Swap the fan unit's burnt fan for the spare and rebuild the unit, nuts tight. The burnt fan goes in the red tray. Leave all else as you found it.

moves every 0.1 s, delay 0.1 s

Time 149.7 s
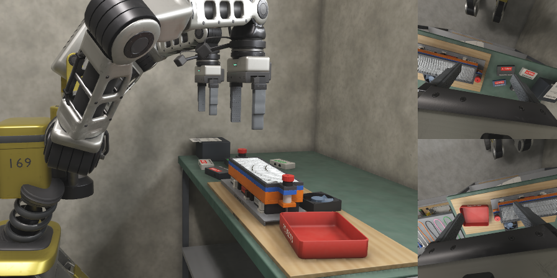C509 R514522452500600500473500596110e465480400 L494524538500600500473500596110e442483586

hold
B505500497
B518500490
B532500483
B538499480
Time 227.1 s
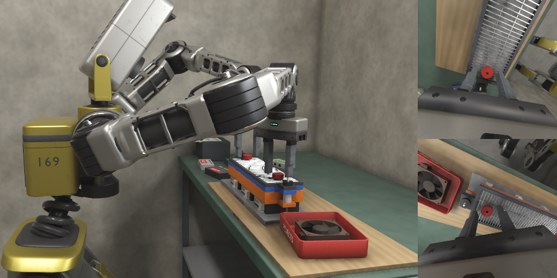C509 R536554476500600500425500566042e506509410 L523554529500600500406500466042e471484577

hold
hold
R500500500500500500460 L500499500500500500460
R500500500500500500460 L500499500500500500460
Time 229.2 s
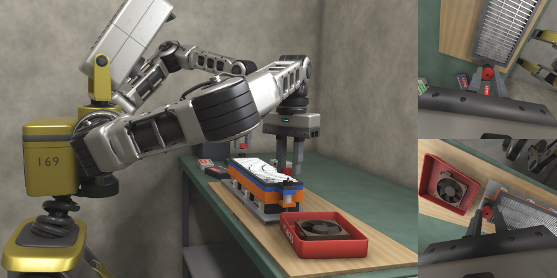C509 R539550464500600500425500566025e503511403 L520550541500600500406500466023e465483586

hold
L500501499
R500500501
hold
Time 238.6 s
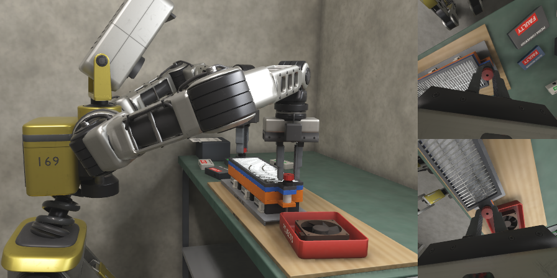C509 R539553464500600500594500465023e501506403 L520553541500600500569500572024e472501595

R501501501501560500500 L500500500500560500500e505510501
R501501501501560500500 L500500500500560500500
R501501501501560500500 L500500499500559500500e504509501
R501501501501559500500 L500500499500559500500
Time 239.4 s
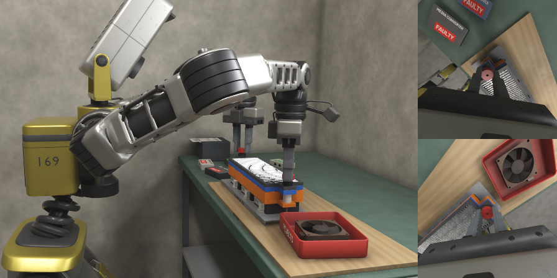C509 R539553464500600500447500415023e498499404 L520553541500600500557500418024e475509596

R501501500501560500500 L500500500500560500500
R501501500501560500500e495490503 L500500500500560500500e502507501
R501501500500556500500 L500500500500556500500
R501501500500535500500 L500500500500535500500
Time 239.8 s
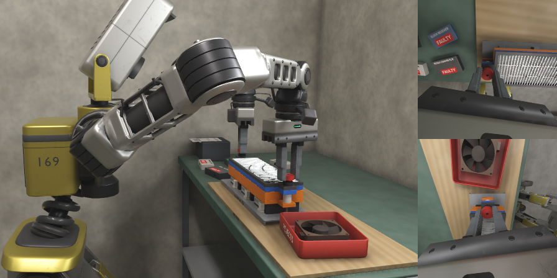C509 R539553464500600500402500482023e496495406 L520553541500600500479500402024e477512596

R501501500500513500500 L500500500500513500500
hold
hold
R500500500500499500515 L500500500500500500514
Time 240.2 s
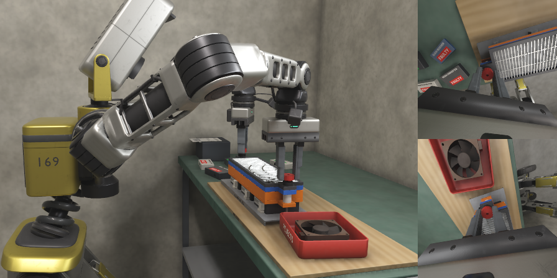C509 R539553464500600500401500487023e496495406 L520553541500600500474500403024e477513596

hold
hold
R500500500
R500500500500496500500 L500500500500495500500
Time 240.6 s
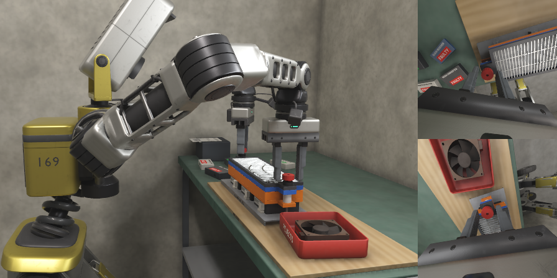C509 R539553464500600500401500486038e496495406 L520553541500600500474500403038e477513596

R500500500500475500500 L500500500500475500500
R500500500500453500500 L500500500500453500500e497493501
R501500500500443500500 L500500500500443500500
R500500500500441499500 L500500500500441500500e496490500
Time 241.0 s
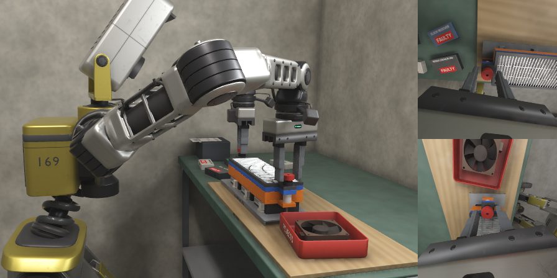C509 R539553464500600500424500435038e497498405 L520553541500600500531500405038e476511596

R500501500500440499500 L500501500500440500500
R500500500500440500500e503507498 L499500500500440500500
R500500500500441500500 L500500500500440500500
R500500500500441500500 L500500500500440500500e496489498
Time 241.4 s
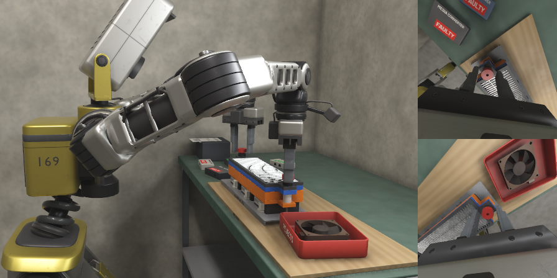C509 R539553464500600501503501400038e499502404 L520553541500600500593500464038e475507596

R500500500500440499500 L500500500500441500500
R500500500500440499500e502505499 L500499500500441500500
R500500500500440500500 L500500500500440500500
R500500500500440500500 L500500500500440500500e496488497
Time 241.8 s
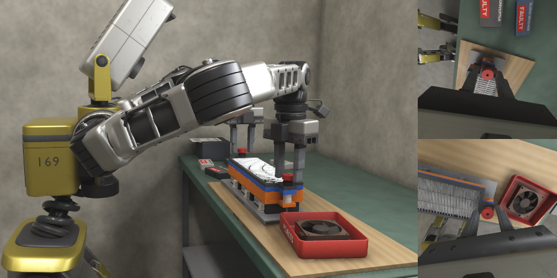C509 R539553464500600501579500439038e500505403 L520553541500600500587500549038e473503595

R500501499500441500500 L500500500500440500500
R500500500500441499500 L500500500500441500500e496488496
R500500500500440499500 L500500500500441500500
R500500500500440499500e502504500 L500500500500440500500e495488496
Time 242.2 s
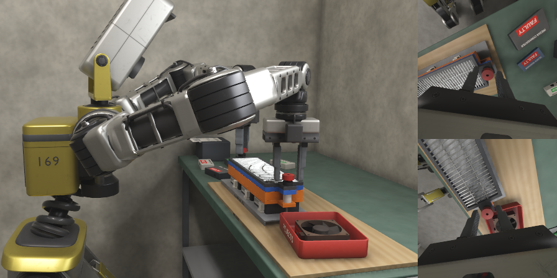C509 R539553464501600501597499523038e501508403 L520553541500600501517499599038e471498594

R500500500499440500500 L500500500499440500500
R500500500499440500500 L500500500500441500500e495488495
R500500500500441500500 L500500500500441500500
R500500500500441500500 L500500500500440500500e494486493
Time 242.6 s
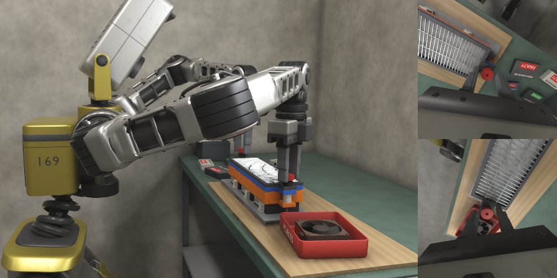C509 R539553464500600501544499590038e502510403 L520553541500600500434500575038e469493592

R500500500500440500500 L500500500500440500500
R500500500500440500500e501503500 L500500500500440500500
R500501500500441499500 L500500500500441500500e493486491
R500500500500445499500 L500500500500445500500
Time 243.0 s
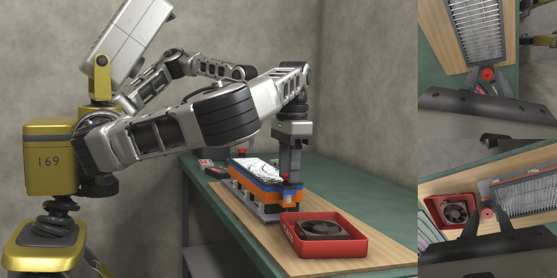C509 R539553464501600501449500586038e503512403 L520553541500600500401500486038e467487588

R500500500500465500500 L500499500500465500500
R500500500500487500500 L500500500500487500500
hold
hold
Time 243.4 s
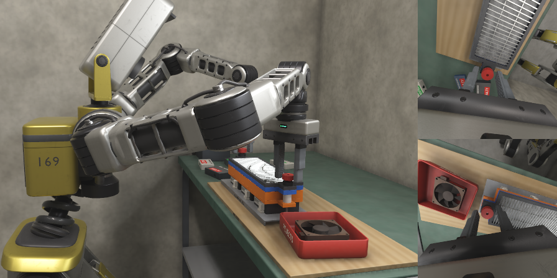C509 R539553464500600501432500573038e503514403 L520553541500600500406500465038e466485586

R500500500500500500462 L500500500500501500462
hold
hold
hold
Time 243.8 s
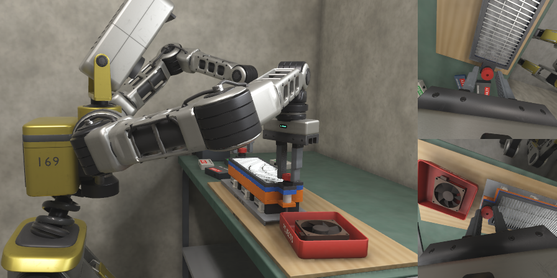C509 R539553464500600501432500573024e503514403 L520553541500600500406500466036e466485586

hold
hold
R500500500500504500500 L500500500500504500500
R500500500500525500500 L500500500500524500500e502504503
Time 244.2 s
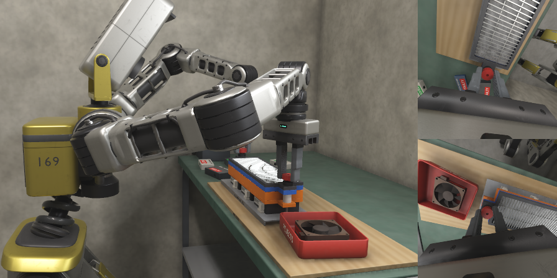C509 R539553464500600501437500578024e503514403 L520553541500600500404500472025e466485587

R500500500500547501500 L500500500500546500500
R500500500500557501500e498492501 L500500500500557500500
R500500500500559500500 L500500500500560500500
R500500500500560500500 L500500500500560500500e505512507
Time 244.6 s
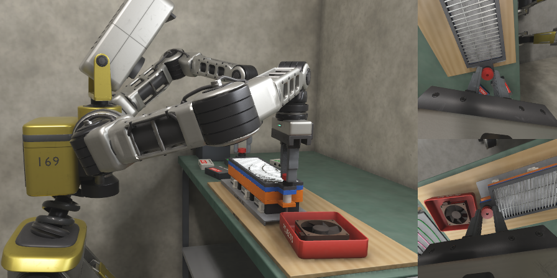C509 R539553464500600500504500600024e502511403 L520553541500600500410500543025e469491590

R500500500500560500500 L500500500500559500500
R500500501500560500500 L500500500500559500500
R500500501501560500500e498493500 L500500500500560500500e504512506
R500500501501559500500 L500500500500560500500
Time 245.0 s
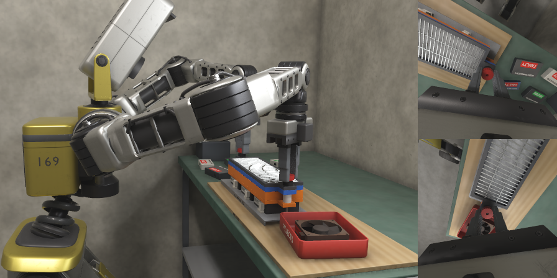C509 R539553464500600500587499550024e502509403 L520553541500600500487500599025e471496593

R500500501501559500500 L500500500500560500500e504511504
R500500501500560500500 L500500500500560500500
R500500501501560501500e497492501 L500500500500560500500e504510503
R500500501501560500500 L500500500500559500500
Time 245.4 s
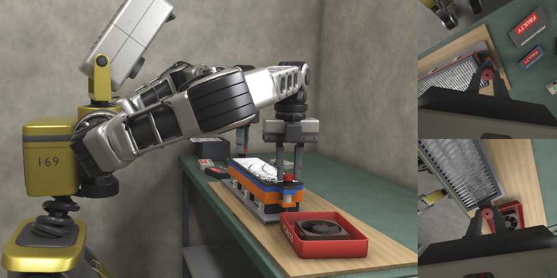C509 R539553464500600500597500475024e501506403 L520553541500600500561500579025e472501595

R500500501501560500500 L500500500500559500500
R501500501500560500500 L500500500500560500500e504510502
R501500501500559500500 L500500500500560500500
R501500501501559500500e496491501 L500500500500560500500e503507501
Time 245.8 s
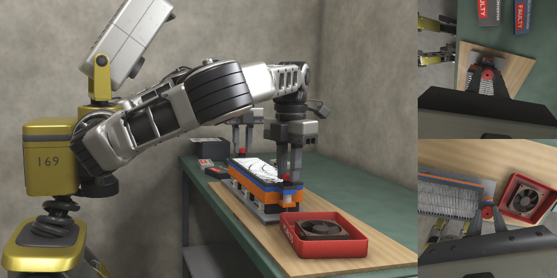C509 R539553464500600500532500405024e500504403 L520553541500600500600500492025e474506596

R501500501501560500500 L500500500500560500500
R501500501501560500500 L500500500500560500500
R501500500500560500500 L500500500500559500500e503507500
R501500500500560500500 L500500500500559500500
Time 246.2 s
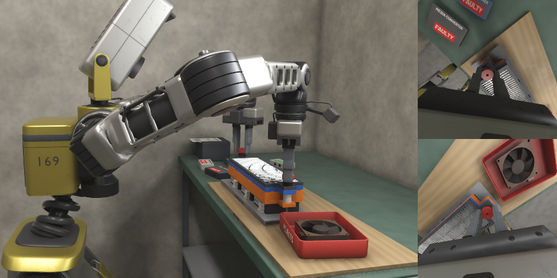C509 R539553464500600500447500415024e498500404 L520553541500600500557500418025e475509596

R501500500500560500500e495489503 L500500500500560500500
R501500500501560500500 L500500500500560500500
R501500500501556500500 L500500500500556500500e502505500
R500500500500535500500 L500500500500535500500
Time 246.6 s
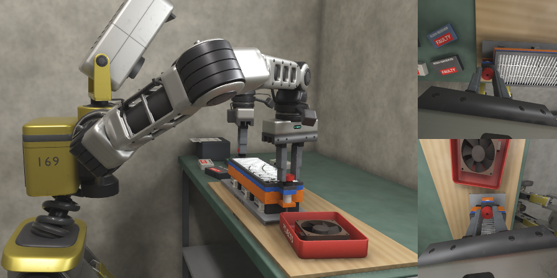C509 R539553464500600501403501475024e496496405 L520553541500600500485500401025e477513596

R500500500500513500500 L500500500500513500500
hold
hold
R500500500500500500514 L500500500500500500513
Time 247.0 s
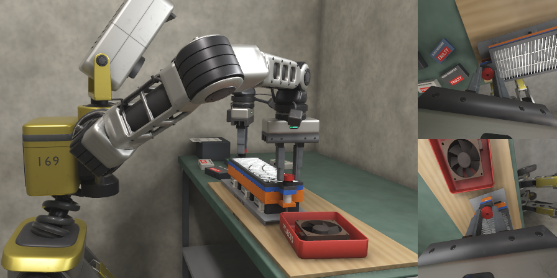C509 R539553464500600501401501487027e496496405 L520553541500600500474500403025e477513596

hold
hold
hold
R500500500500495500500 L500500500500495500500
R500500500500475500500 L500500500500475500500
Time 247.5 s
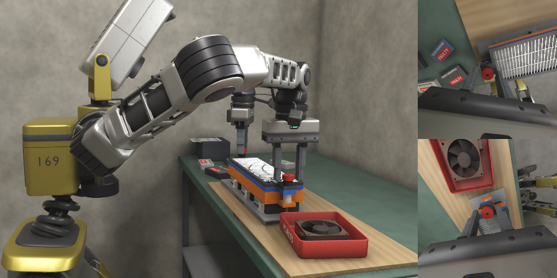C509 R539553464501600501401501484038e496496405 L520553541500600500476500403038e477513596

R500500500500453500500 L500500500500453500500
R500500500500443500500 L500500500500443500500e497491499
R501500500500441499500e503507499 L500500500500441500500
R500500500500440499500 L500499500500440500500
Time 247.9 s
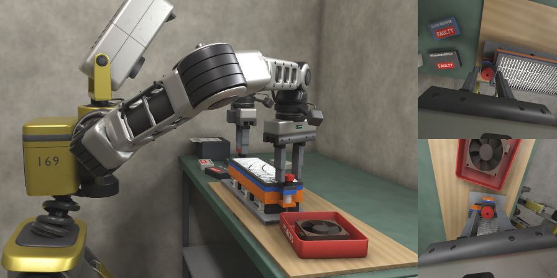C509 R539553464500600501432501427038e498499404 L520553541500600500541500409038e476510596

R500500500499440500500 L500499500500440500500
R500500500499441500500 L501500500500440500500e497490498
R500500500500441500500 L500500500500441500500
R500500500500440499500e502506498 L499500500500441500500
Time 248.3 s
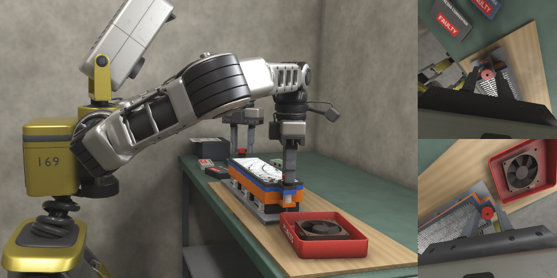C509 R539553464500600500524500403038e499503404 L520553541500600500599500485038e474506596

R500500500500440499500 L500500500500440500500
R500500500500440500500 L500500500500440500500e497489497
R500500500500440500500 L500500500500440500500
R500500500500441500500e502505499 L500500500500441500500e496489497
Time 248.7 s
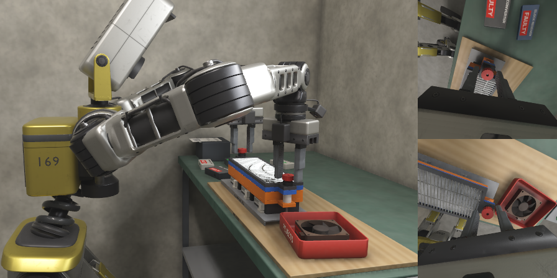C509 R539553464500600500591500458038e501506403 L520553541500600500574499567038e473502595

R500500500500441500500 L500500500500441500500
R500500500500440500500 L500500500500440500500e495488496
R500500500500440499500 L500500500499440500500
R500500500500440499500e502504500 L500499500499440500500e495488495
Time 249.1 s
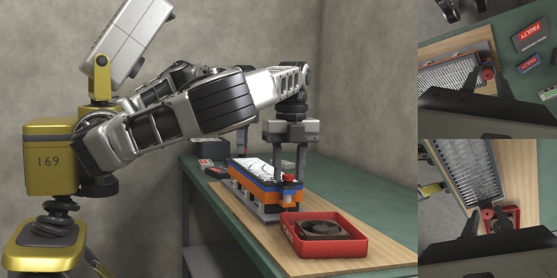C509 R539553464500600501590499544038e502509403 L520553541500600500494500600038e471497594

R500500500500440500500 L500500500500441500500
R500500500499441500500 L500500500500441500500e496487493
R500501500499441500500 L500500500500440500500
R500500501500440500500 L500500500500440500500e494486492
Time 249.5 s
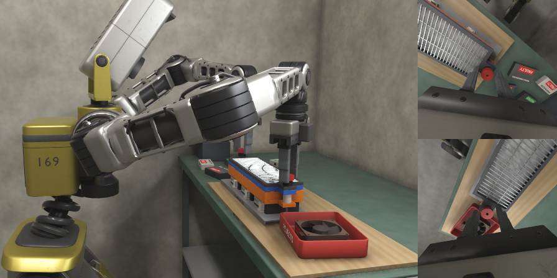C509 R539553464500600500523500597038e503511403 L520553541500600500419500559038e469492591

R500500500500440500500 L500500500500441500500
R500500499500441499500e501504499 L500500500500441500500
R500500500500445499500 L500500500500444500500
R500500500500465500500 L500500500500465500500
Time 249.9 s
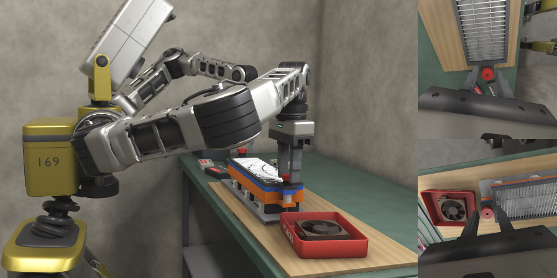C509 R539553464501600501441500581038e503513403 L520553541500600500403500476038e467486587

R500500500500487500500 L500500500500487500500
R500500500500498500500
R500500500
R500500500500500500462 L500500500500501500462
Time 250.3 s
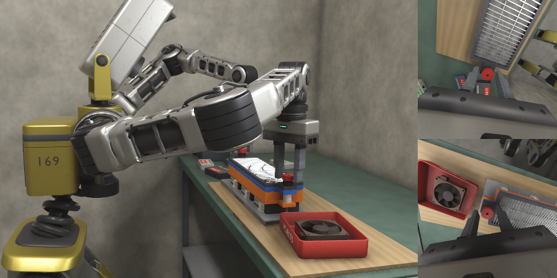C509 R539553464500600501432500573038e503514403 L520553541500600500406500465038e466486587

hold
hold
hold
hold
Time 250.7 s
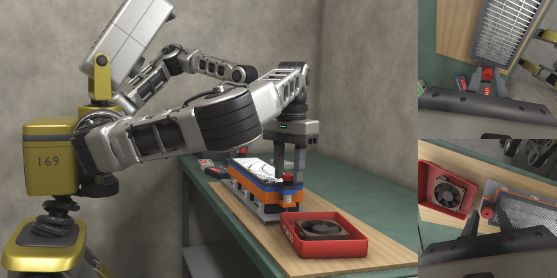C509 R539553464500600501432500573025e503514403 L520553541500600500406500466024e466486587

hold
R500500500500504500500 L500500500500504500500
R500500500500524500500 L500500500500524500500e501503503
R500500500500545501500e498494500 L500500500500545500500
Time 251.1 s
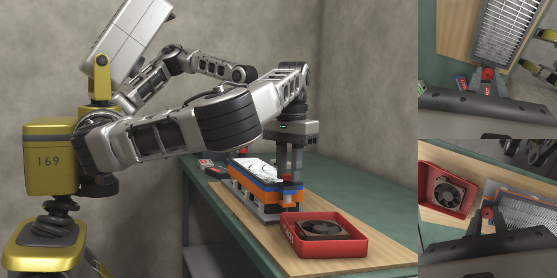C509 R539553464501600501437500577025e503514403 L520553541500600500404500472024e467486587

R500500500500556501500 L500500500500555500500
R500500500500558501500 L500500500500557500500
R500500500500558500500e498494500 L500500500500558500500e505513508
R500500500500558500500 L500500500500558500500
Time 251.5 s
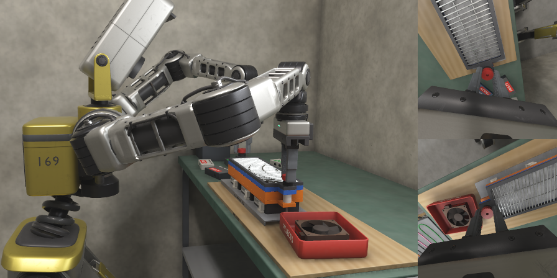C509 R539553464500600500524500597025e502511403 L520553541500600500420500559024e469492591

R500500501500558500500 L500500500500558500500e504511505
R500500501501557500500 L500500500500558500500
R500500501501557500500e497493500 L500500500500558500500
R500500501501558500500 L500500500500558500500
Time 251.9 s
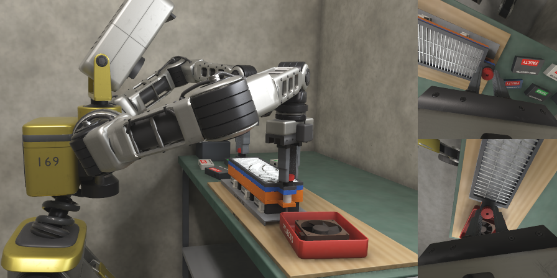C509 R539553464500600500583500555025e502509403 L520553541500600500482500598024e471497594

R500500501501558500500 L500500500500557501500e504509503
R500500501501558500500 L500500500500557501500
R500500501501558500500e497492501 L500500500500558500500
R500500501501558500500 L500500500500558500500
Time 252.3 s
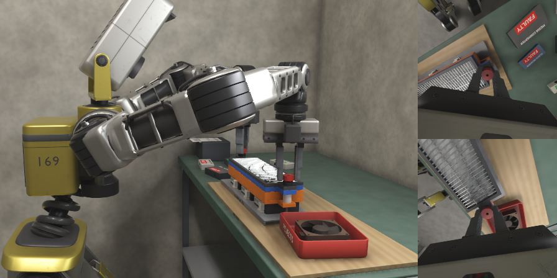C509 R539553464500600500593500462025e500506403 L520553541500600500571500571024e473502595

R500500501501558500500 L500500500500558500500e503508502
R501500501501558501500 L500500500500558500500
R501500501501557501500 L500500500500558500500
R501500501501557500500e496492501 L500500500500558500500e503508501
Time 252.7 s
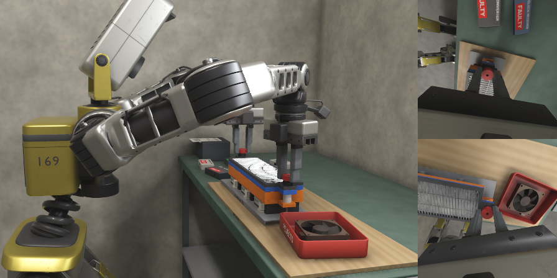C509 R539553464500600500542500409025e500503403 L520553541500600500600500503024e475507596

R501500501501558500500 L500500500500558500500
R501500500501558500500 L500500500500558500500e503507500
R501500500501558500500 L500500500500557500500
R501500500500558500500 L500500500500557500500
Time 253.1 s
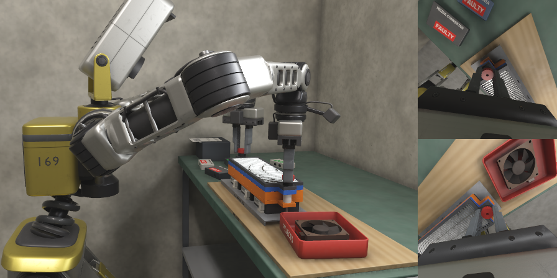C509 R539553464500600500450500414025e498500404 L520553541500600500560500420024e476510596

R501500500500558500500e495490503 L500500500500558500500e503506501
R501500500500558500500 L500500500500558500500
R501500500500558500500 L500500500500558500500
R500500500500554500500 L500500500500554500500e502505500
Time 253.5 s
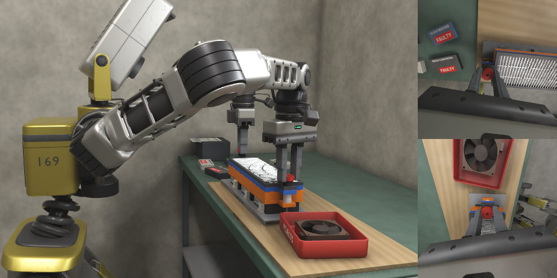C509 R539553464500600500404500471025e497496405 L520553541500600500489500401024e477514596

R500500500500534500500 L500500500500534500500
R500500500500513500500 L500500500500513500500
hold
hold
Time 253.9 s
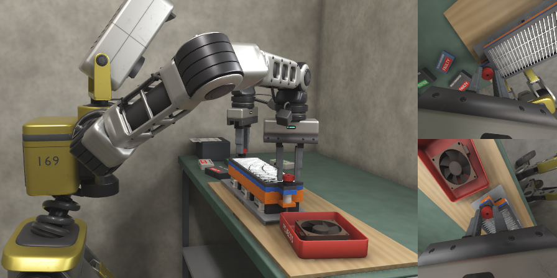C509 R539553464500600500401500513025e496495406 L520553541500600500450500414024e477514597

R500500500500500500513 L500500500500499500514
hold
hold
hold
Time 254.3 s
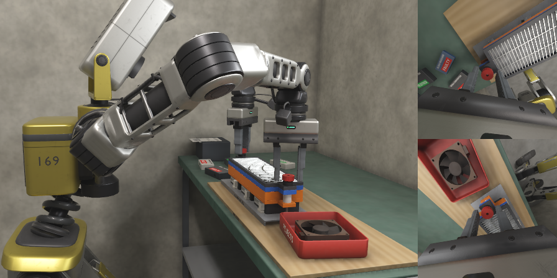C509 R539553464500600500401500513038e496495406 L520553541500600500450500413038e477514597

R500500500500495500500 L500500500500496500500
R500500500500476500500 L500500500500477500500
R500500500500455500500 L500500500500455500500
R500500500500444500500e503508497 L500500500500444500500e497492499
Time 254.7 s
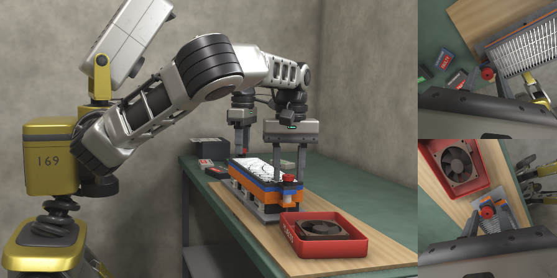C509 R539553464500600500401500489038e497497405 L520553541500600500472500404038e477513597

R500500500500442500500 L500500500500442500500
R500500500500442499500 L500500500500442500500
R501500500500443499500e503507497 L500500500500443500500e497491499
R500500500500443500500 L500500500500443500500
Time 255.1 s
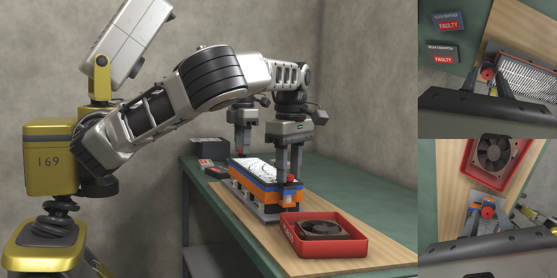C509 R539553464500600501444501417038e498500404 L520553541500600500554500416038e476510596

R500500500500442500500 L500499500500442500500e497491499
R500501500500442500500 L500500500500442501500
R500500500500442499500 L500500500500442500500e497490498
R500500500500442499500 L500500500500442500500
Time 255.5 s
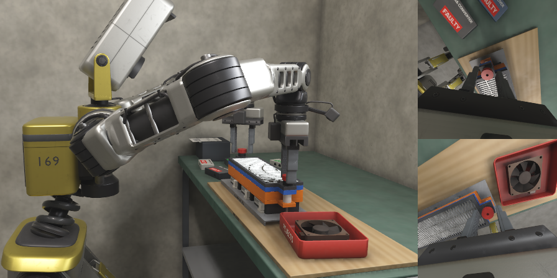C509 R539553464500600501536501407038e500504403 L520553541500600500600500497038e474506596

R500500500500442500500e502504500 L500500500500442500500e496490498
R500500500499443500500 L500500500500443500500
R500500500500443499500 L500500500500443500500e496489497
R500500500500442500500 L500500500500442500500
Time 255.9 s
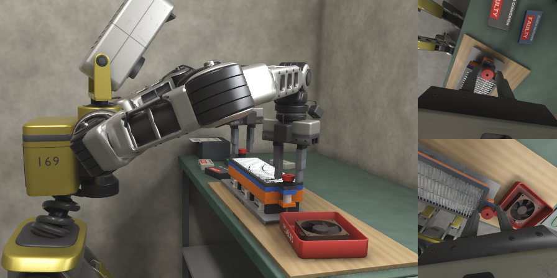C509 R539553464500600501594500466038e501506403 L520553541500600500568500573038e473502595

R500500500500442500500 L500500500500442500500
R500500500500442500500e502504500 L500500500500442500500e495489497
R500500500500442499500 L500500500500442500500
R500500500500442499500 L500499499500443500500e495488496
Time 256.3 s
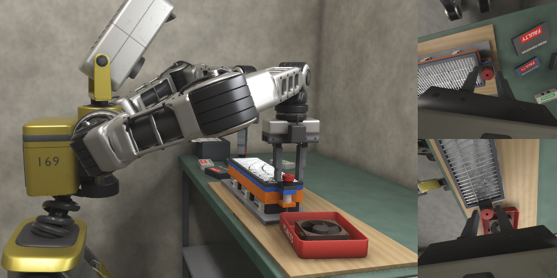C509 R539553464500600501587499549038e502509403 L520553541500600500488500599038e471497593

R500500500499442500500 L500500500500443500500
R500500500499443500500 L500500500500442500500e494487495
R500500500500443500500 L500500500500442500500
R500500500500442500500e501504499 L500500500500442499500e494486493
